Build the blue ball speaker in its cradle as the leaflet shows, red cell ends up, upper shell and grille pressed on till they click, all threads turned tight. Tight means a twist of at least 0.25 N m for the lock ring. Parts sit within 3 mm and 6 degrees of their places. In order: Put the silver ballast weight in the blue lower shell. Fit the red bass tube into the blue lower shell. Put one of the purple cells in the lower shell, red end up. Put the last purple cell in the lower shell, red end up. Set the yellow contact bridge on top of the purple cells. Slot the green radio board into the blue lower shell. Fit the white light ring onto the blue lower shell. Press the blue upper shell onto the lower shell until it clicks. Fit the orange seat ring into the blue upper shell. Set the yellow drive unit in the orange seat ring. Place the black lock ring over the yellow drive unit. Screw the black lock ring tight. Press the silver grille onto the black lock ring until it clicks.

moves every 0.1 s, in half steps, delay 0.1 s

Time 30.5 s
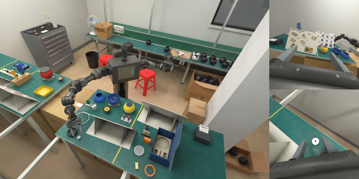C543 R394770393530574440411500455051e368725495 L596709563460507409408501540110e627762651

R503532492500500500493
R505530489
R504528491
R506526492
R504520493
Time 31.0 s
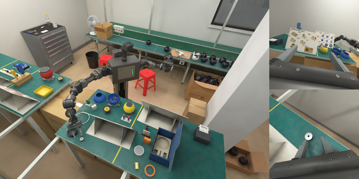C543 R394777390530574440411500455044e370728493 L596709563460507409408501540110e627762651

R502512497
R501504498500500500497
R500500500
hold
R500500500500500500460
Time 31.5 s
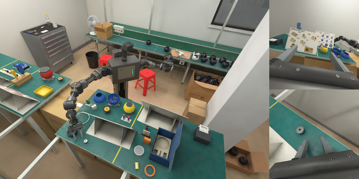C543 R395779390530574440411500455044e370729493 L596709563460507409408501540110e627762651

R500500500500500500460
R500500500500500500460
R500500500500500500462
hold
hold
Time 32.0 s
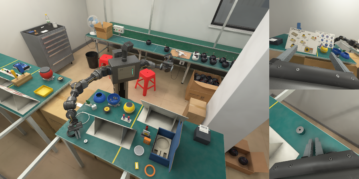C543 R395779390530574440411500455000e371729493 L596709563460507409408501540110e627762651

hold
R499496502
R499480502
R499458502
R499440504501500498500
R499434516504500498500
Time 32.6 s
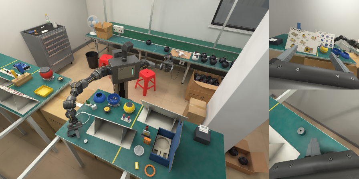C543 R395774390530574440411500455000e371725493 L596709563460507409408501540110e627762651

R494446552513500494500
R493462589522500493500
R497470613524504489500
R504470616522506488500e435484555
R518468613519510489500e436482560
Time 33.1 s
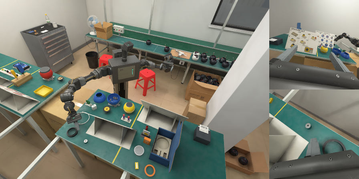C543 R394762407534579450410511457000e360720502 L596709563460507409408502540110e627762651

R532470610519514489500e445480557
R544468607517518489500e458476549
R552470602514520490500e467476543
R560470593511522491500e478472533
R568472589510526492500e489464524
